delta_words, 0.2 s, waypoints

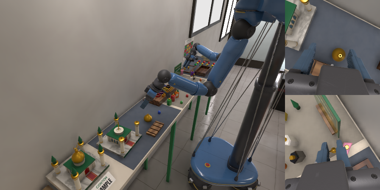R 428 652 1700, -50 80 -34, -59 -2 81, 19. L 10 593 922, -48 87 14, 31 1 95, 71. Base. Camera 754, 0 50 86, 100 1 0

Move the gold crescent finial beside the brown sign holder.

R right 6 down 16 near 20 cw 4 close 19 L right 21 down 38 away 24 cw 5 B500500500
